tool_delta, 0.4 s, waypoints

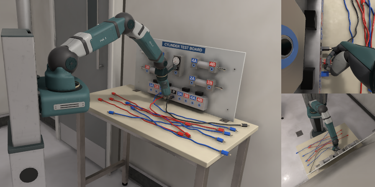R 179 495 1520, 7 66 75, 22 72 -66, 0, tips 17 42 107, 19 51 108, 6 43 70. Base. Camera 1396, 2 31 95, 100 -5 0

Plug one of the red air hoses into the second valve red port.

R507496508500500499500t506524480i506477479m500500496
